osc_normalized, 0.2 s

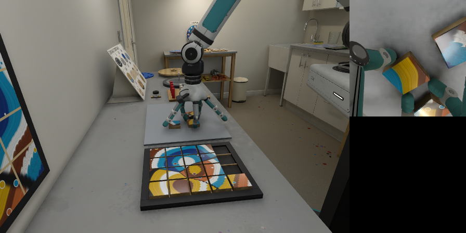R 563 15 26, 0 0 -100, 33 -94 0, 56, tips 0 -36 146, 109 -35 133, 21 29 146, -21 29 146, -112 -36 130. Camera 451 714 364, 23 -88 -41, -97 -24 -4

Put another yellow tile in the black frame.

[0.002, 0.000, -0.004, 0.000, 0.000, 0.000, 0.30, 0.000, 0.014, -0.001, 0.000, 0.000, 0.000, -0.006, -0.010, 0.000, 0.007, -0.006, 0.000, 0.000, 0.000, 0.000]
